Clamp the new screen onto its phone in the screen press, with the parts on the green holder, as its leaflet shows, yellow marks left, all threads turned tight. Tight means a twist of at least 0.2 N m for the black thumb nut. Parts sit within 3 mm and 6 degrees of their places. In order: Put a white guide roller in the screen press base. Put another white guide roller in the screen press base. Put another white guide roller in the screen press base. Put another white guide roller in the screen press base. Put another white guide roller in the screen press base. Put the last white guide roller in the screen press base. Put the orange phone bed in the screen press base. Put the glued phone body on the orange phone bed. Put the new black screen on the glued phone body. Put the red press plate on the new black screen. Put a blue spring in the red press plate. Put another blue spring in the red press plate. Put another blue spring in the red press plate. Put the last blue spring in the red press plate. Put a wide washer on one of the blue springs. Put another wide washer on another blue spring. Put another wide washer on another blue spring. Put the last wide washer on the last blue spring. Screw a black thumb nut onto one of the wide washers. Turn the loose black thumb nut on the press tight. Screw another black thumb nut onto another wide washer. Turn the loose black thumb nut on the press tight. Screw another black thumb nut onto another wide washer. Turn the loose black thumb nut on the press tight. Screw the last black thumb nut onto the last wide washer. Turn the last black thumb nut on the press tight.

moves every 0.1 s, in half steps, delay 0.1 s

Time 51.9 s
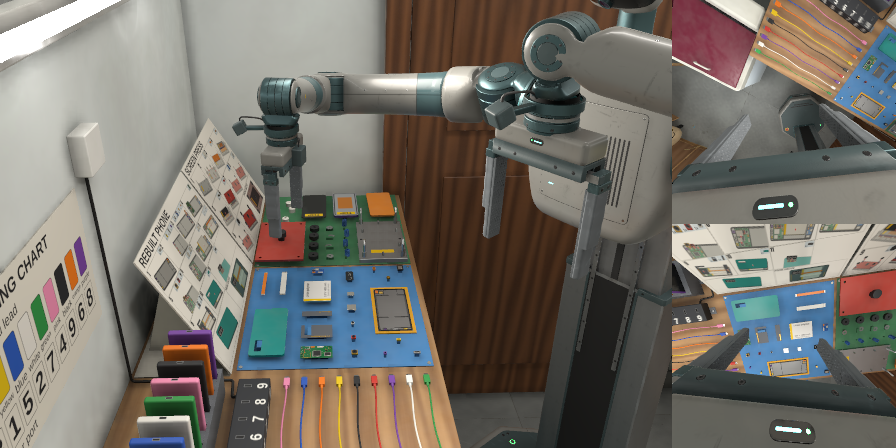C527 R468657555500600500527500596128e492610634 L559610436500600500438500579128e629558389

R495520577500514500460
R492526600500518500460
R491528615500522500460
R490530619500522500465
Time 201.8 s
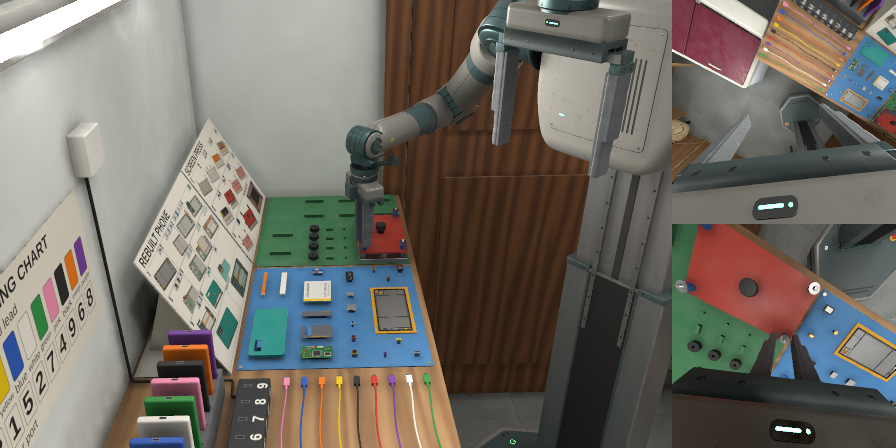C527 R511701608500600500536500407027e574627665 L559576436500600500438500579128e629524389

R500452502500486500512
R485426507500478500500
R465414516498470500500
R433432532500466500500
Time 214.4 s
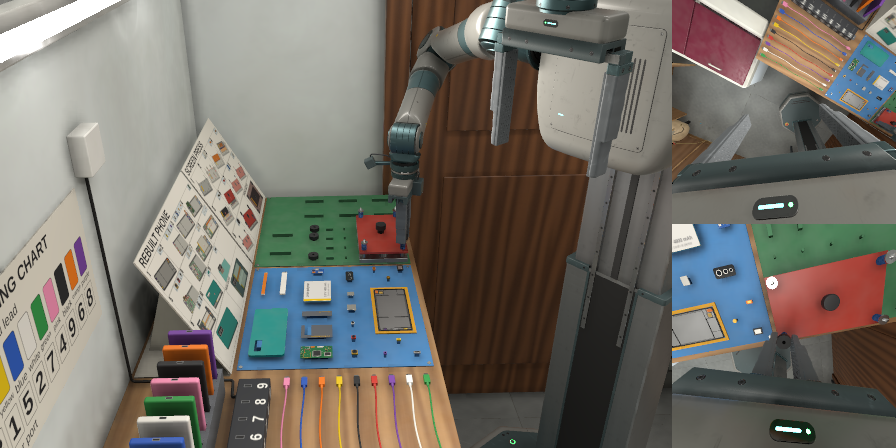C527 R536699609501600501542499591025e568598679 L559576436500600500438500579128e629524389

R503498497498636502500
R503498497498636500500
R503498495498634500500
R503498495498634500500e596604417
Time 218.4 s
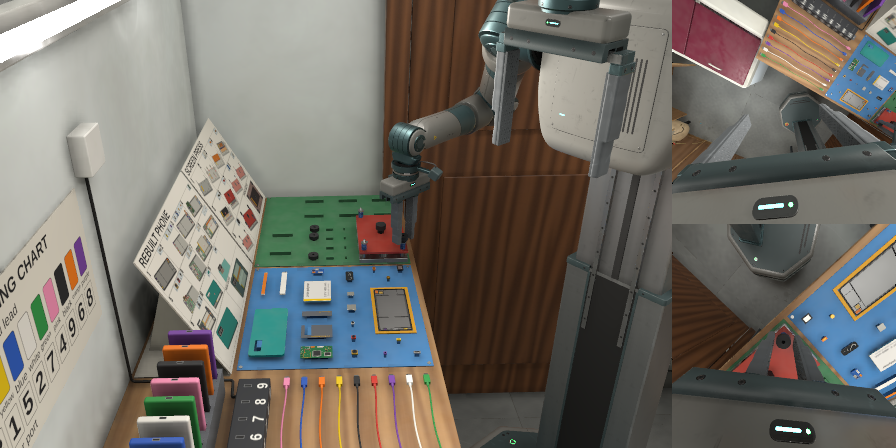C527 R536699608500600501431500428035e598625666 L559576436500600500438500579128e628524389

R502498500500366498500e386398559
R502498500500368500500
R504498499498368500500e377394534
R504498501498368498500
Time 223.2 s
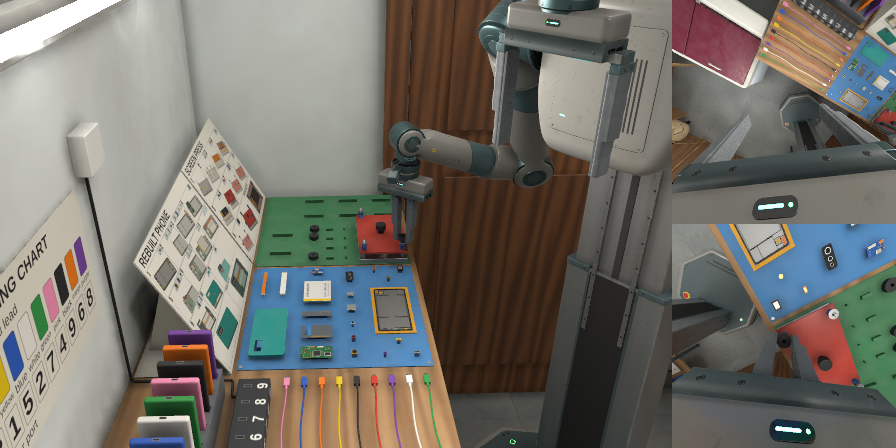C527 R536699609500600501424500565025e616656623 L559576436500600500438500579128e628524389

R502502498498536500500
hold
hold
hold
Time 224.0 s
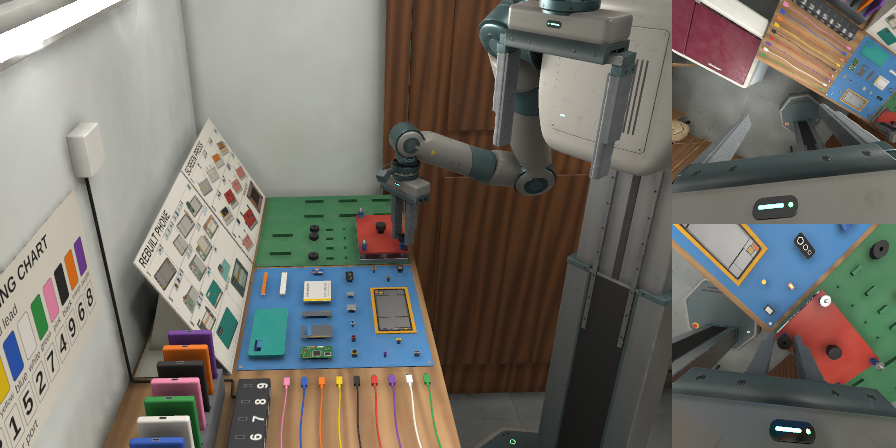C527 R536699608500600501433499574035e615656624 L559576435500600500438500579128e629524389

R503500503498366498500
R502498502498364500500
R502498500498366500500
R504498499498368500500
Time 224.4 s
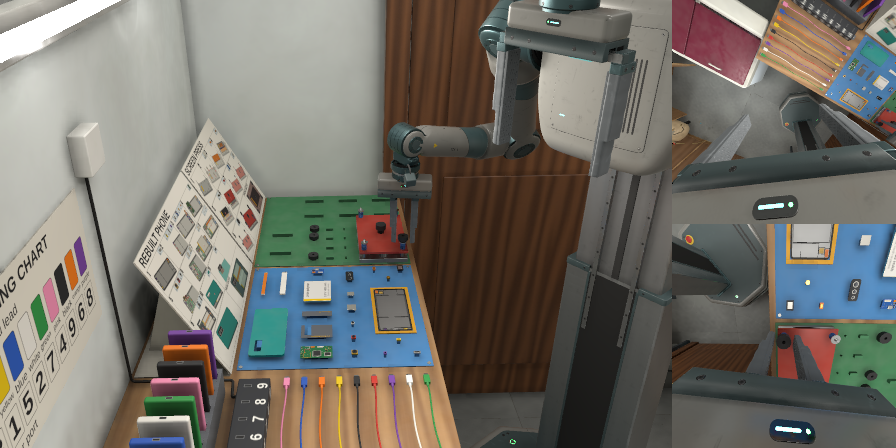C527 R536700609500600501400500502035e610642648 L559576436500600500438500579128e629524389

R502498500498370498500e432414589
R502498500498368498500
R502498500498366500500
R504498501498366500500e401396570
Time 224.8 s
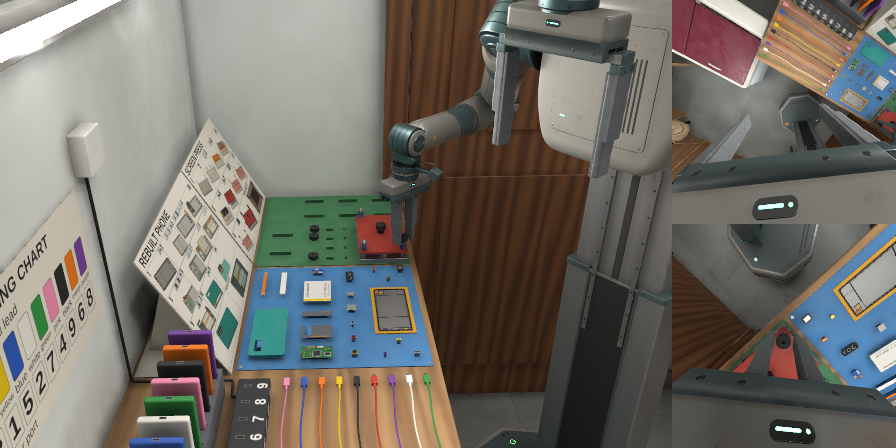C527 R536699608500600501439501421035e594622669 L559576436500600500438500579128e628524389

R504498501498368500500
R502498500500368500500e382396547
R502498500500368500500
R502498500500366498500e367400520
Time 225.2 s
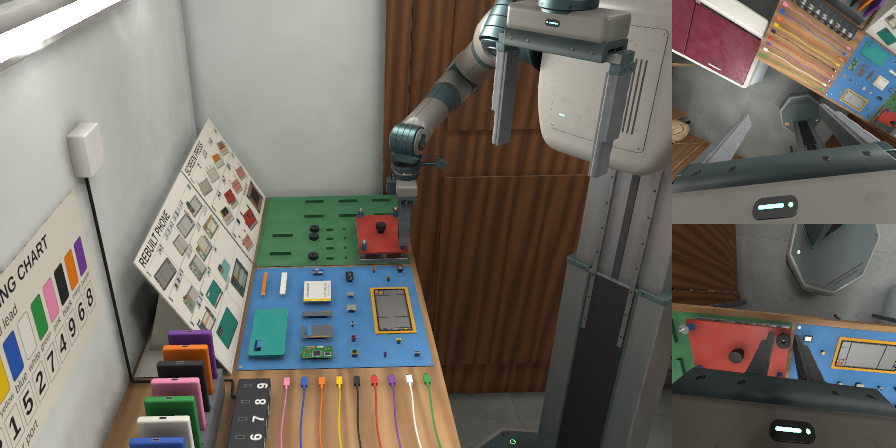C527 R536700608499600500507501400035e580608677 L559576436500600500438500579128e628524389

R504498499500366498500e364402506
R504498499500366498500e385420498
R504498499498368498500e431452493
R504498499498368500500e472480496
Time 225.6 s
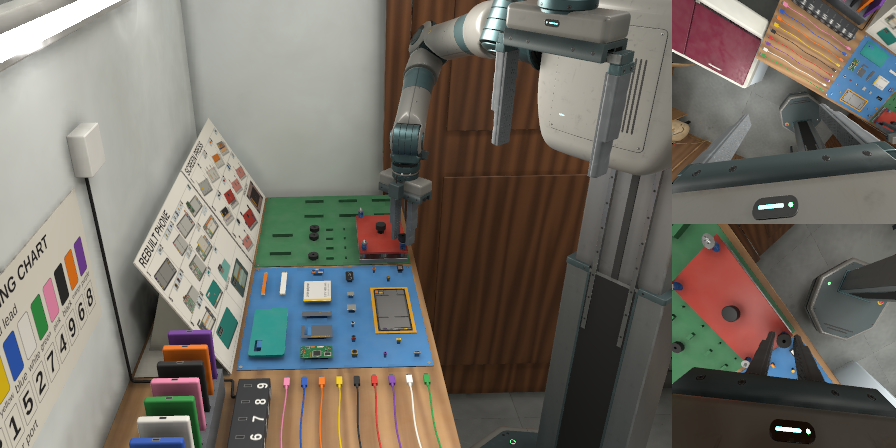C527 R536700608500600500579500439035e557591679 L559576436500600500438500579128e629524389

R504498501498368500500e494494499
R504498501500366500500e496500499
R502498502500366500500e498502498
R502498500500366500500e495502497
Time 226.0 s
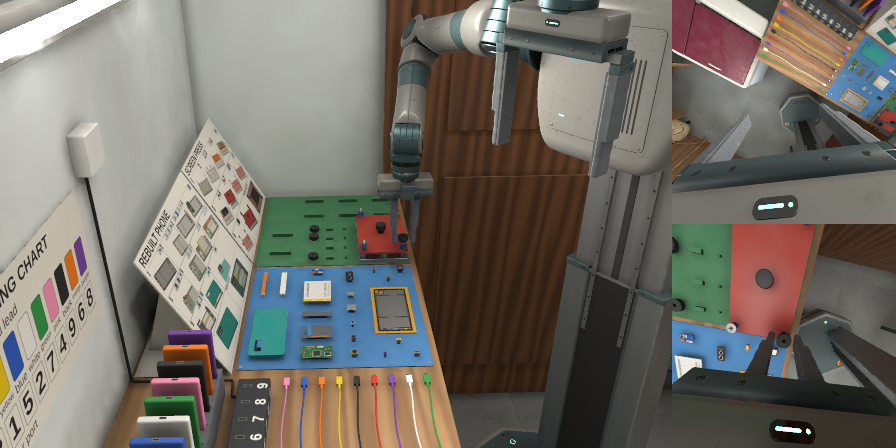C527 R536700608500600499599500517035e554588679 L559576436500600500438500579128e629524389

R502498500500366500500e493500497
R502498500500370500500e493500497
R502498500500404500500e493500497
R502498500500452500487
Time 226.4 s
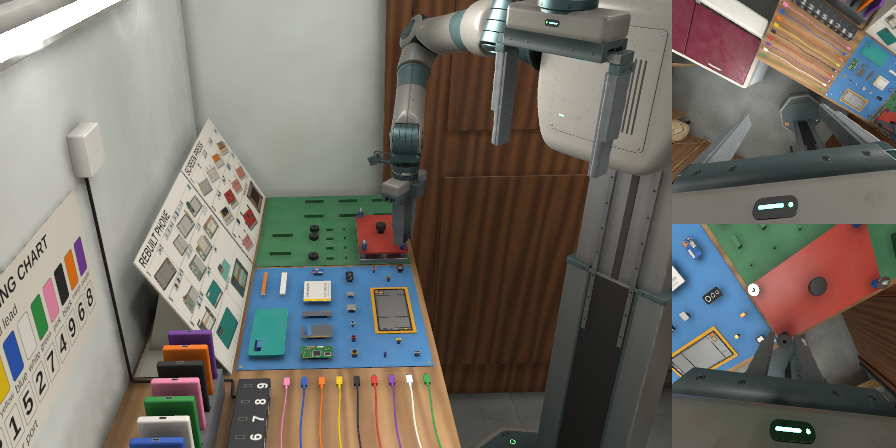C527 R536700608501600500546500589035e553588679 L559576436500600500438500579128e629524389

R502498500500520502500
R502498498500580502500
R502498498500618500500
R502498498500632500496
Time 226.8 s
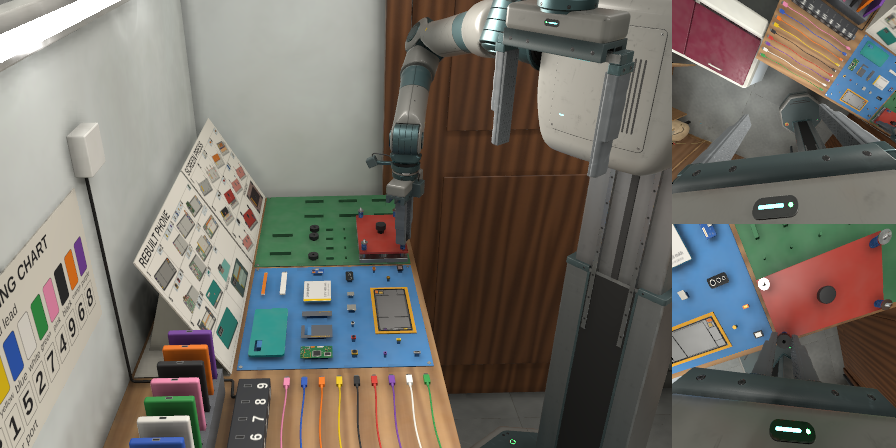C527 R536700609500600500553500585025e559592680 L559576436500600500439500579128e629524389

R502498498500634502500
R502498498500634502500
R502498498498634502500
R502500498498634502500
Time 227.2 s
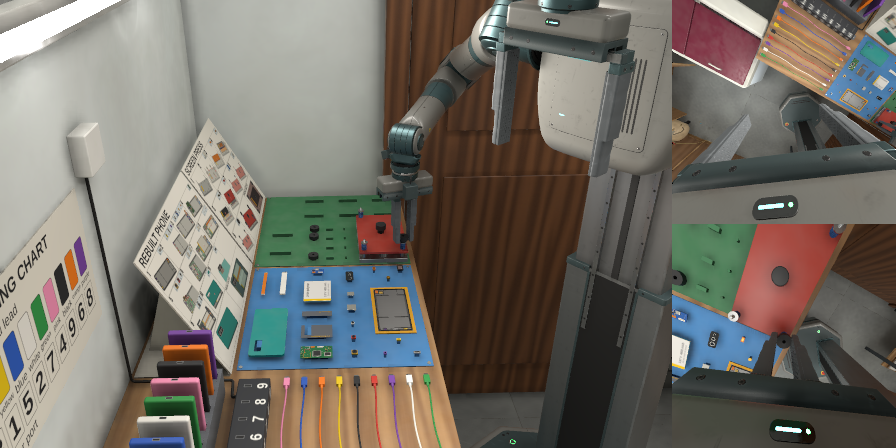C527 R536700609501600500598499520025e581610676 L559576436500600500438500579128e629524389

R502500498498636502500
R502500498500636502500
R502500498500634502500
R502500498500634502500
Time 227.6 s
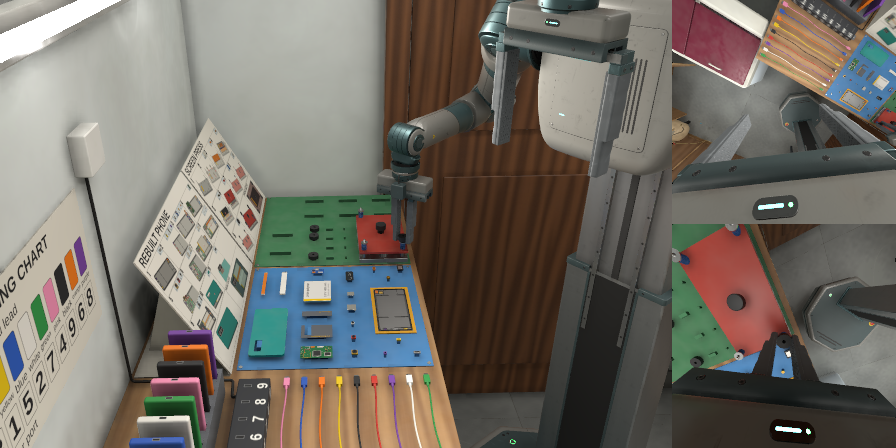C527 R536699609500600500580500440025e600628664 L559576436500600500438500579128e628524389

R502500498500634502500e568596382
R502500500500634502500
R502500498500632502500e544580379
R503500497498632502500e523548421
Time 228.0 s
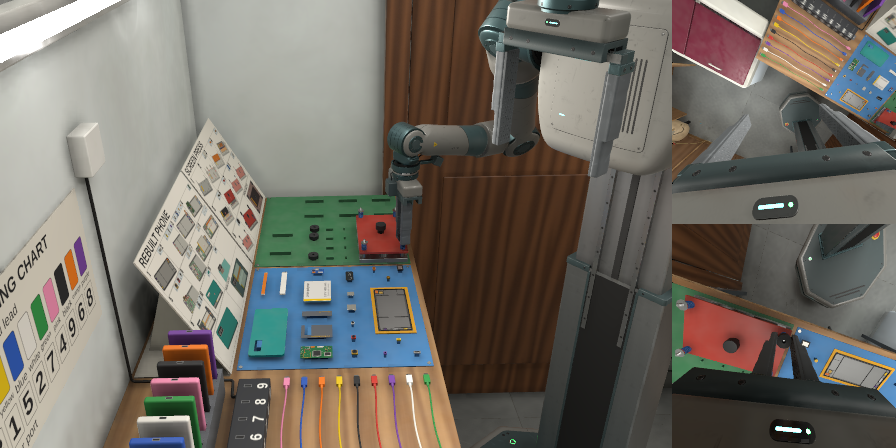C527 R536700609500600500510500401025e612644644 L559576436500600500438500579128e628524389

R503500497498630500500e511526457
R503500497498628500500e502506489
R503500497498628500500e499504494
R503500497500628500500e498500500
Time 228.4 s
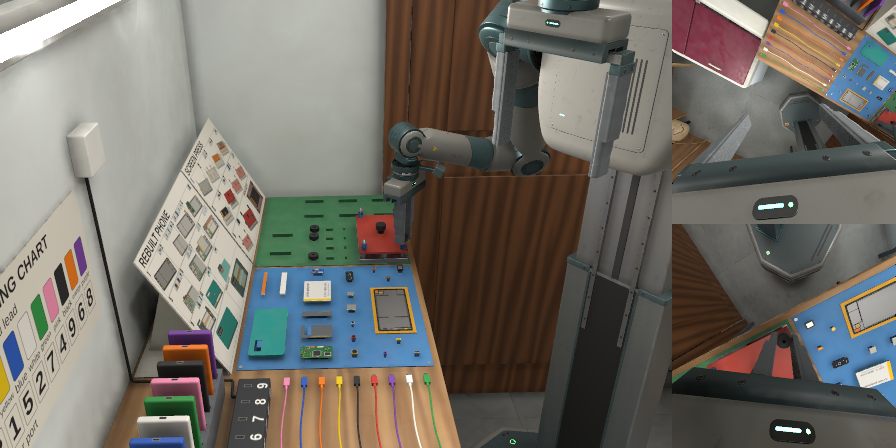C527 R536700609500600501435500424025e615651634 L559576436500600500438500579128e628524389

R503500497500628500500e497498505
R503500497500628500500e498500500
R503500497498628500500e499504496
R502500498498628500500e502510483
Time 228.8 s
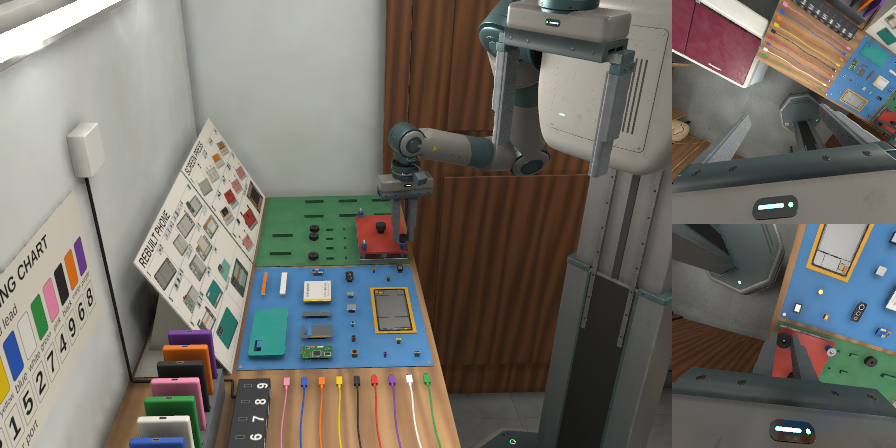C527 R536700609500600501400500493025e615651634 L559576436500600500438500579128e628524389

R502500498500628500500e506528447
R502500498500630500500
R502500498500616500500
R502500498500574500500
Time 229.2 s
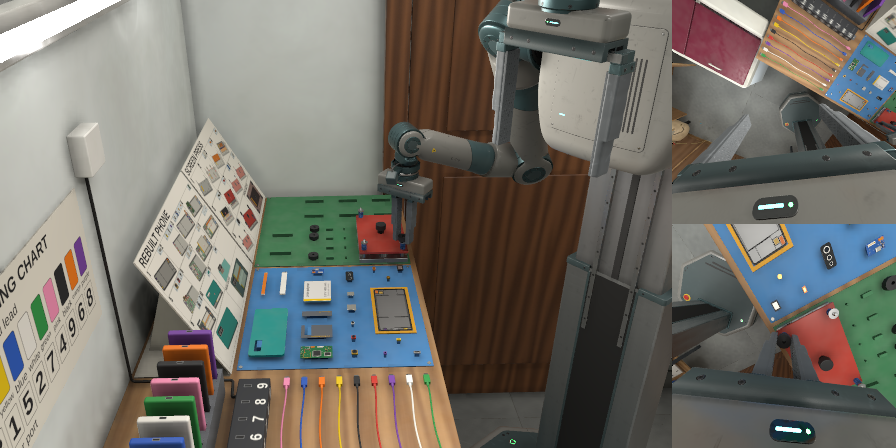C527 R536700609501600501425500567025e616655625 L559576436500600500438500579128e628524389

hold
R502500498498508500500
hold
hold
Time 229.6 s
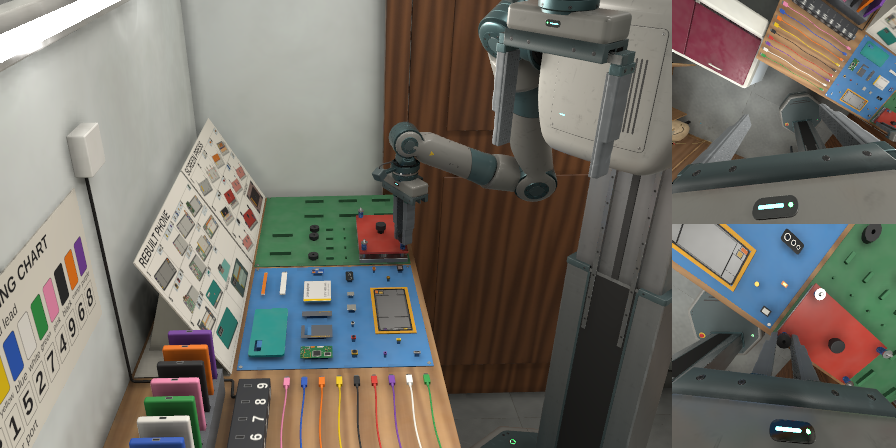C527 R536700609501600501451500587025e616659615 L559576436500600500438500579128e628524389

R502500498498454500510
R502500498498408500500e495454606
R500500502500376502500
R503500503498368500500
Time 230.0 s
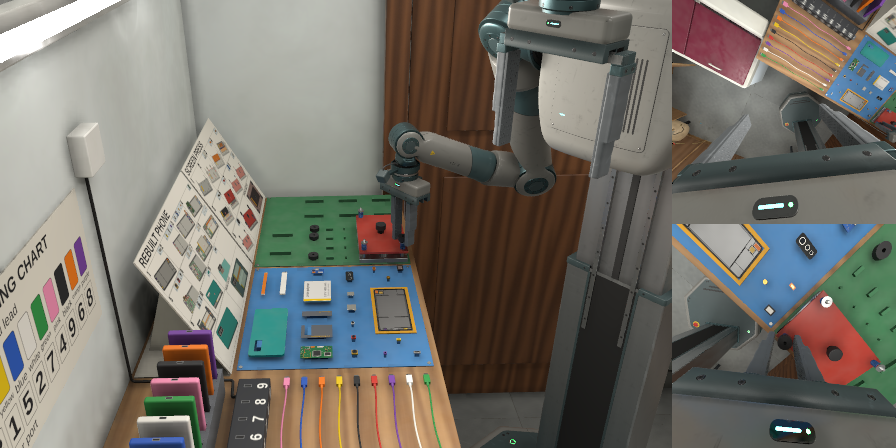C527 R536700608501600501432500573035e616656623 L559576435500600500438500579128e629524389

R503498503498364500500
R502498502498364500500
R502498500498364500500e440406624
R502498500498366500500
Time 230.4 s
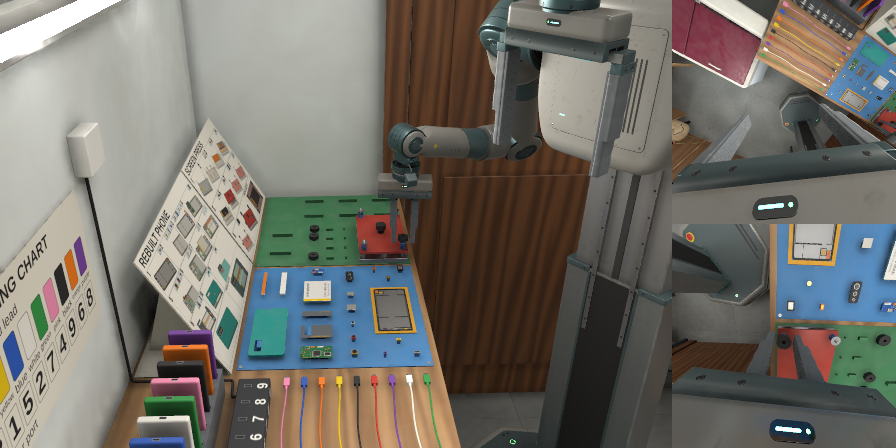C527 R536700608500600501400500499035e610642647 L559576436500600500438500579128e629524389

R502498500498366500500
R502498502498366500500e410396592
R502498502500366500500
R502498502500366500500
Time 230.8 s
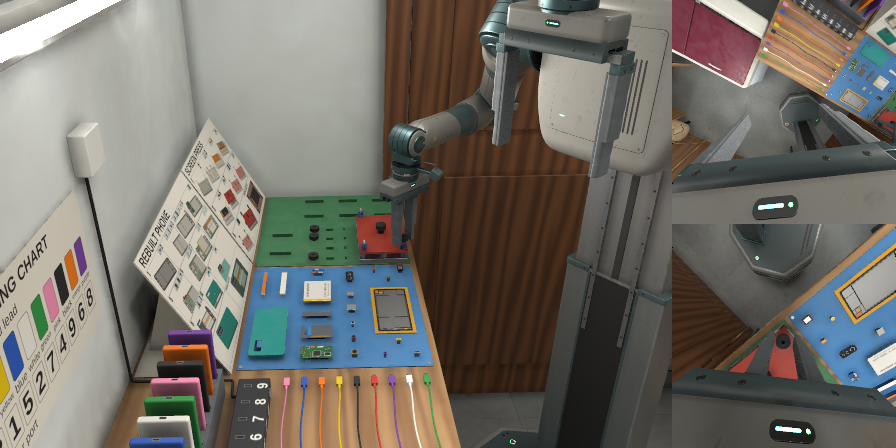C527 R536700608500600501434500425035e597625666 L559576436500600500438500579128e628524389

R502498500498366498500e387396554
R502498500498368498500e381394544
R504498499498368500500
R504498499500368500500e369400518
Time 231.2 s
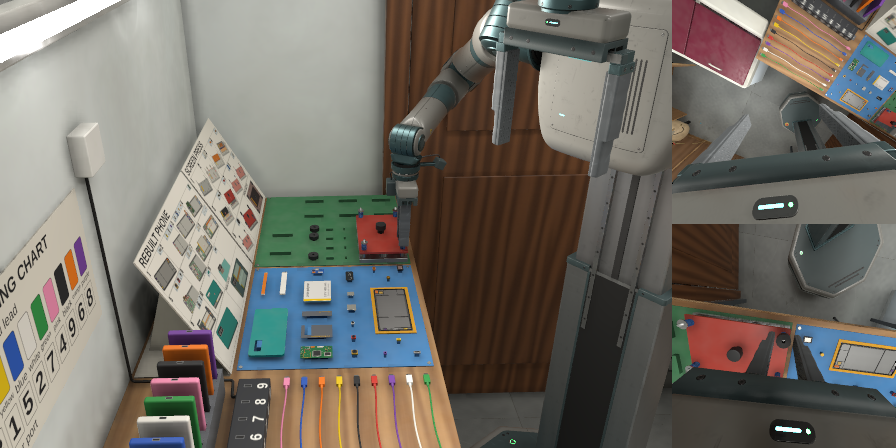C527 R536700608500600500522500402035e572602679 L559576436500600500438500579128e628524389

R504498499500366500500
R504498499500366498500e388426493
R504498499500368498500e437458494
R504498499500368498500e477486497
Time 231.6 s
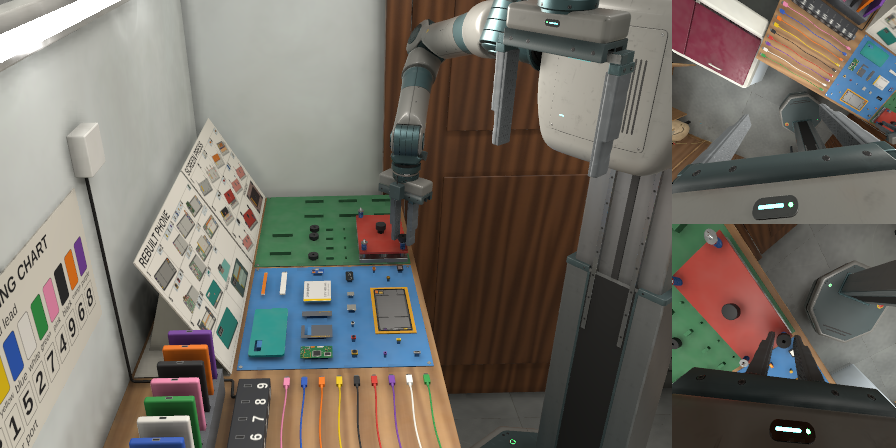C527 R536700608500600500581501442035e555590679 L559576436500600500438500579128e629524389

R504498501498368500500e496496499
R504496501500366500500e496498499
R502498502500366500500e496498501
R500498500500366500500e493500497
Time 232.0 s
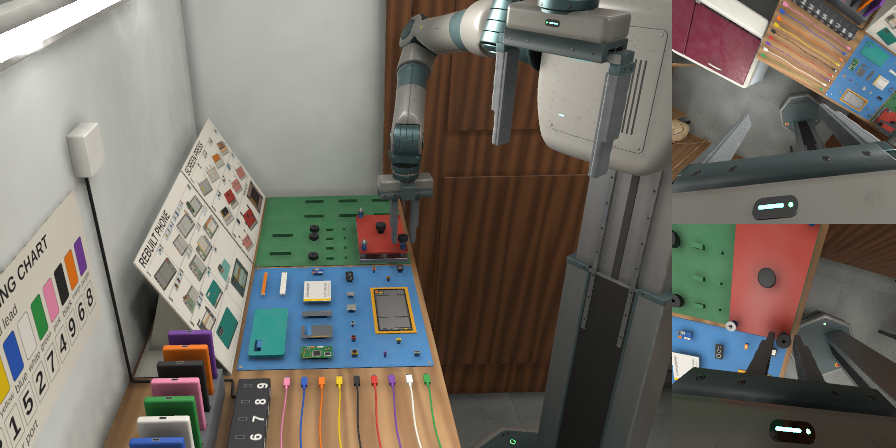C527 R536700608500600500598500521035e553588679 L559576436500600500438500579128e629524389

R502500500500366500500e493500497
R502498500500366500500e493500497
R502498500500366500500e493500497
R502498500500374500500e496500501
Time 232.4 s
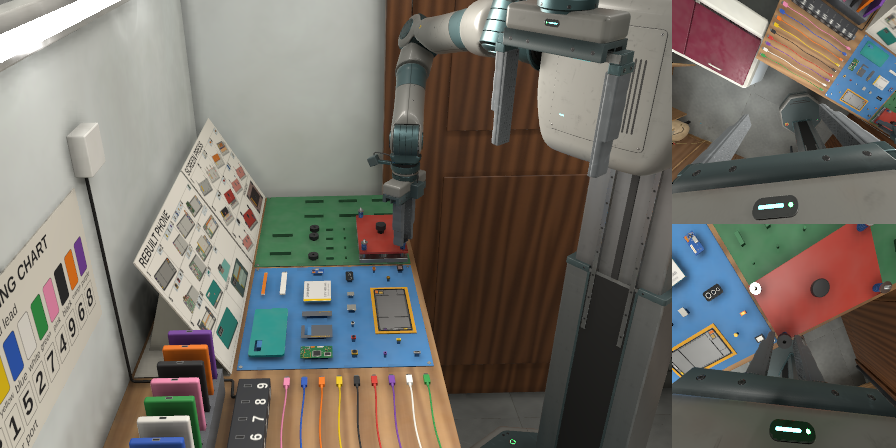C527 R536700608500600500550500587035e552588679 L559576436500600500438500579128e629524389

R504498499500414500500
R504498499500464500465e504506499
R502498500500532500500
R502498498500586500500
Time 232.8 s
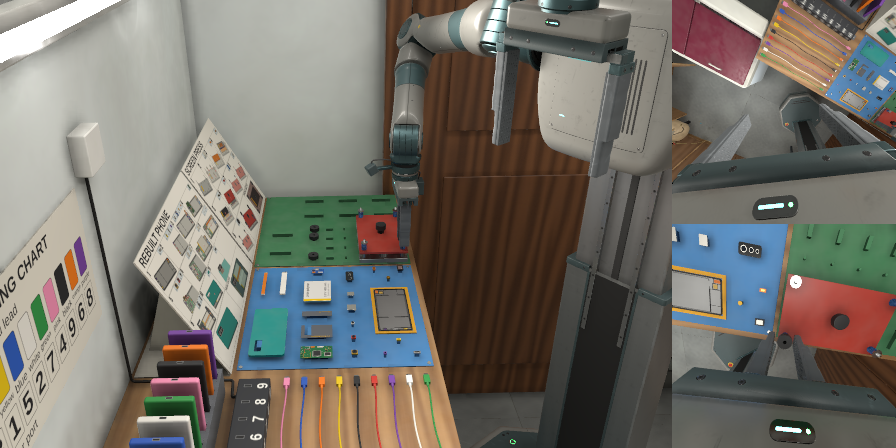C527 R536700609501600500495500600026e551588679 L559576436500600500438500579128e629524389

R502498498500620502500
R502498498500632502500
R502498498500634502500
R502498498498632502500
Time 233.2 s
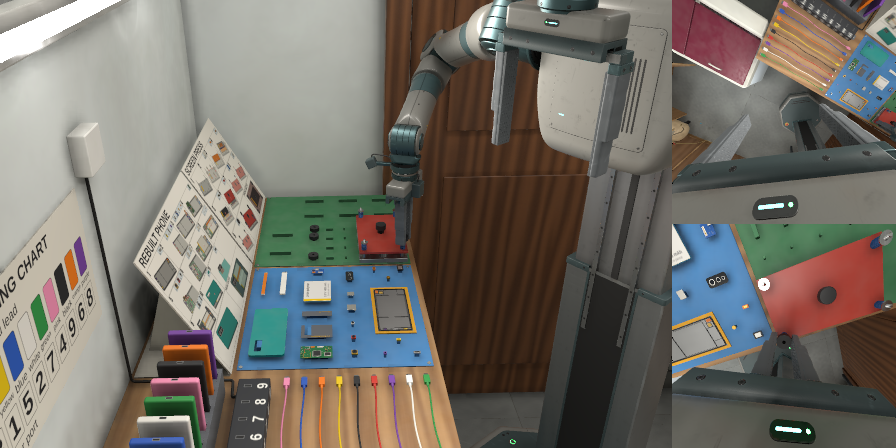C527 R536700609501600500554499584026e570600679 L559576436500600500438500579128e629524389

R502498498498632502500
R502498498498632502500
R502498498500634502500
R502498498500634502500e596604417
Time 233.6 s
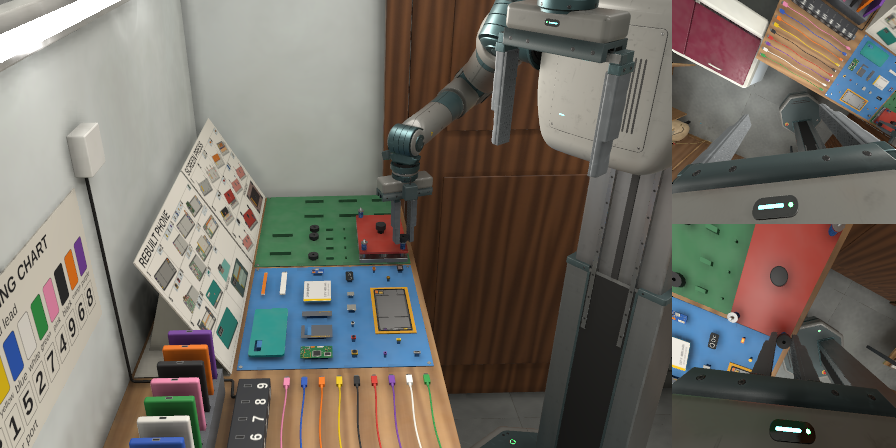C527 R536700609501600500598499518026e591618672 L559576436500600500438500579128e629524389

R502498498500634502500
R502498498498632502500
R502498498498632502500e570594386
R502498498500632502500
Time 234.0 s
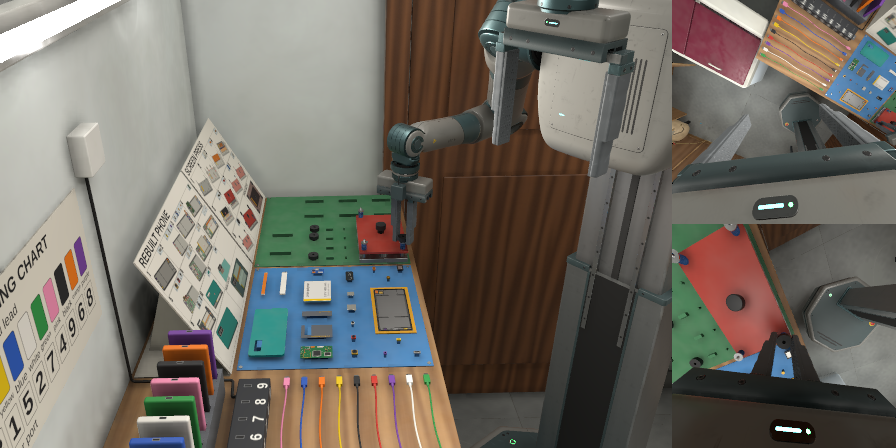C527 R536700609501600500580500440026e606635656 L559576436500600500438500579128e628524389

R502498498500632502500e543576390
R502498498500630502500e521544432
R502498498500628502500e509520467
R502498498500626500500e499504496
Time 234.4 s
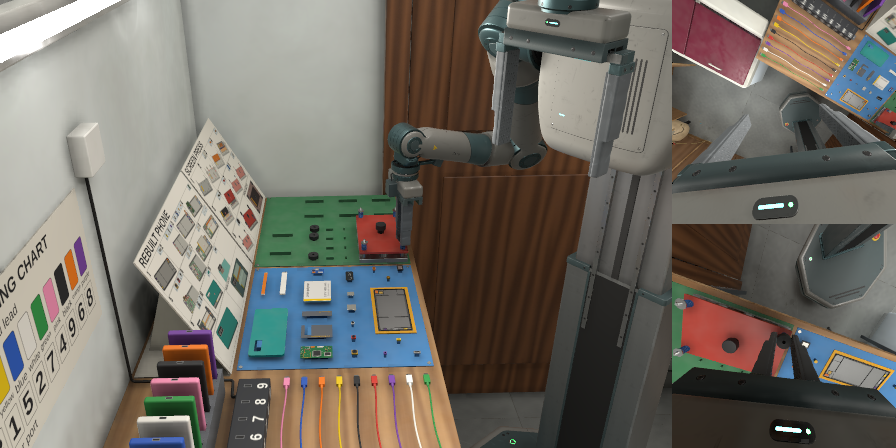C527 R536700609500600500512500401026e614648638 L559576436500600500438500579128e628524389

R502498498500626500500e498502498
R502498498500626500500e497500503
R502498498500626500500e499504496
R502498498500626500500e497500503
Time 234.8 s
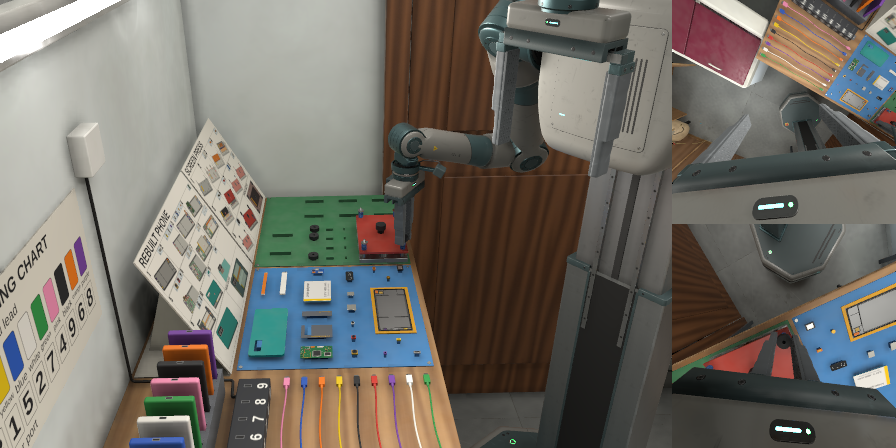C527 R536700609500600500439500421026e614649637 L559576436500600500438500579128e628524389

R502498500500628500500e498502500
R500498500500626500500e497498505
R502498502500604500500e497498505
R502498502500562500500
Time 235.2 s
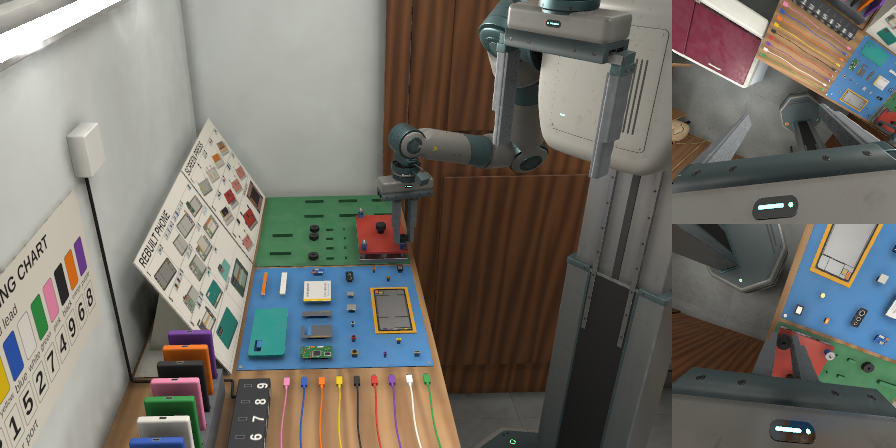C527 R536700608500600500401500487024e614649637 L559576436500600500438500579128e629524389

hold
hold
hold
R502498502500504500512
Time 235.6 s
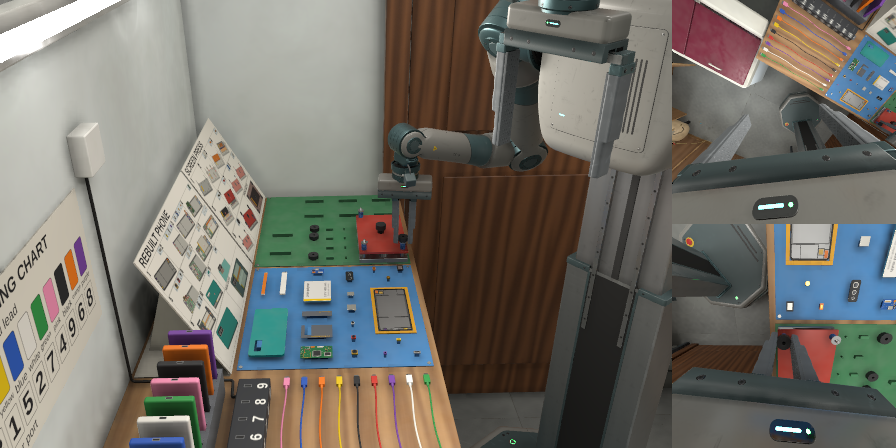C527 R536700608500600500401500513024e614649637 L559576436500600500438500579128e629524389

hold
hold
hold
R500496500500498500500e494496510
